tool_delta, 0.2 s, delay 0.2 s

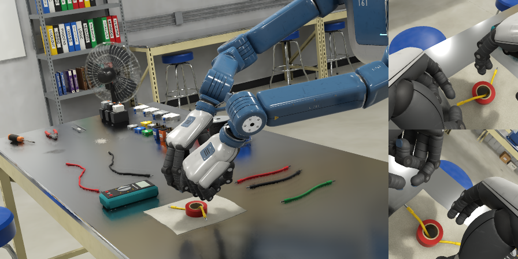R -74 556 1619, -3 100 -1, -82 -3 -57, 76, tips 21 16 177, 34 114 178, 9 113 178, -15 60 85, -31 58 78. L -28 549 1503, 8 85 52, 97 -19 17, 6, tips 25 -47 154, 26 -85 156, 9 -63 97, -14 -58 86, -31 -57 79. Camera 1547, -3 25 97, 99 13 0

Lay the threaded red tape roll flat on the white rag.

R457473454502500500500t500502500i500501500m500502500r500498508l501498507 L487541447499502500501t500501500i500499500m499501507r500501506l501501503
